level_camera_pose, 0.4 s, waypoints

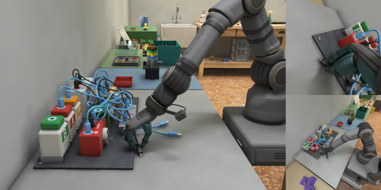R -14 393 683, -2 99 11, -97 1 -23, 8, tips 13 27 104, 17 49 105, 3 46 105. Base. Camera 415, 0 33 94, 100 0 0
R496598421498599511403501477008t500500500i500500500m500500500 B500500500

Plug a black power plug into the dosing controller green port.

R514569438476592530404482479000t501515495i500490496m500497498
